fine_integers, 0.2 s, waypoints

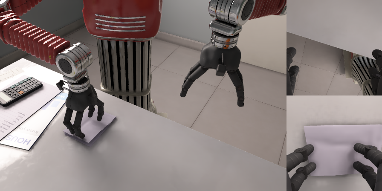R 551 -45 27, 0 0 -100, -91 41 0, 68, tips 18 -43 147, 18 42 146, -18 43 146, -18 -43 147. L 560 320 190, 0 0 -100, -16 -99 0, 126, tips 18 74 147, 18 -74 147, -18 -74 147, -18 74 147. Camera 1118 184 620, -77 -7 -63, -9 100 1
55107,-4548,2729,-17112,26335,10,6840,1846,-4253,14661,1842,4187,14641,-1842,4291,14638,-1842,-4255,14654,55998,32024,19002,-31310,2515,-25,12610,1823,7387,14662,1842,-7417,14651,-1842,-7416,14652,-1842,7401,14690

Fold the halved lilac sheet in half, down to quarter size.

55167,-5338,5135,-17110,26341,6,6628,1846,-4177,14661,1842,4156,14693,-1842,4152,14643,-1842,-4137,14654,55999,32016,18994,-31308,2516,-25,12610,1840,7386,14604,1842,-7408,14653,-1842,-7408,14653,-1842,7397,14676
